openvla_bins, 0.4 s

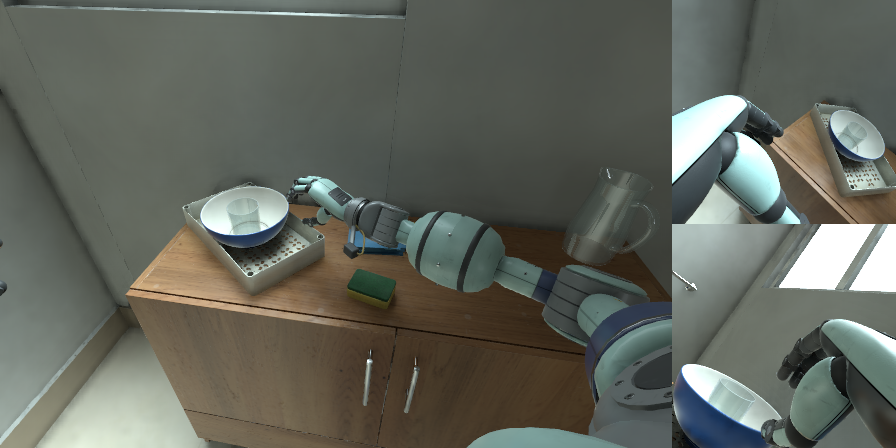R -79 -33 770, -61 23 76, -50 -86 -13, 44, tips 15 17 124, 21 76 125, 4 76 125, -13 77 122. L -371 44 374, 61 26 74, 69 28 -67, 96, tips 15 12 123, 21 -106 124, 4 -106 125, -13 -107 122. Camera 591, 1 -80 -59

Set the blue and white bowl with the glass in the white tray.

141 124 115 127 135 132 118 128 128 128 128 128 128 128 128 128 128 128 128 128 128 128 128 128 128 255 128 128 128 128 128 128 128 128 128 128 128 128
